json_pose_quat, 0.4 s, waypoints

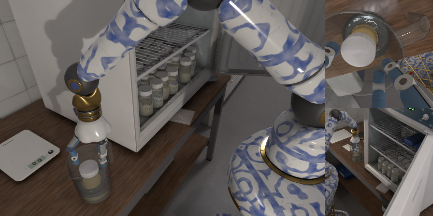R 539 -167 67, -1 3 -100, -100 5 1, 44, tips 0 -64 147, 9 8 154, -12 7 155. Camera 470 318 576, -18 -79 -59, -98 22 1
{"arm": {"position": [0.539, -0.167, 0.067], "rotation": [0.008, -0.688, 0.725, 0.013], "gripper": 0.044, "thumb": [0.000, -0.064, 0.147], "index": [0.009, 0.008, 0.154], "middle": [-0.012, 0.007, 0.155]}}

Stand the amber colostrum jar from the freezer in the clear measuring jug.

{"arm": {"position": [0.539, -0.169, 0.139], "rotation": [0.008, -0.688, 0.725, 0.014], "gripper": 0.045, "thumb": [0.000, -0.065, 0.147], "middle": [-0.013, 0.008, 0.155]}}
